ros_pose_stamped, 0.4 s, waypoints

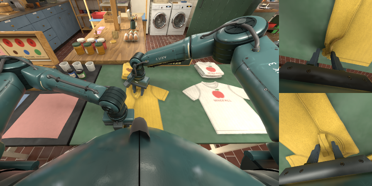R 475 6 24, 0 0 -100, 42 91 0, 39. L 263 75 30, 0 0 -100, 2 -100 0, 36. Base. Head 0 50. Camera 106 0 456, 64 0 -77, 0 -100 0
right_pose: {position: {x: 0.4747, y: 0.0061, z: 0.0245}, orientation: {x: -0.217, y: -0.976, z: -0.002, w: 0.001}}
right_gripper: {position: 0.0388}
left_pose: {position: {x: 0.2634, y: 0.0754, z: 0.0305}, orientation: {x: -1.000, y: -0.010, z: 0.000, w: 0.002}}
left_gripper: {position: 0.0357}
base: {forward: 0.0000, left: 0.0000, turn_left: 0.000}
head: {pan: -0.001, tilt: 0.872}

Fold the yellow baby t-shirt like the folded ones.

right_pose: {position: {x: 0.4748, y: 0.0060, z: 0.0244}, orientation: {x: -0.217, y: -0.976, z: -0.002, w: 0.001}}
right_gripper: {position: 0.0341}
left_pose: {position: {x: 0.2635, y: 0.0755, z: 0.0304}, orientation: {x: -1.000, y: -0.010, z: 0.000, w: 0.002}}
left_gripper: {position: 0.0307}
base: {forward: 0.0001, left: 0.0000, turn_left: 0.000}
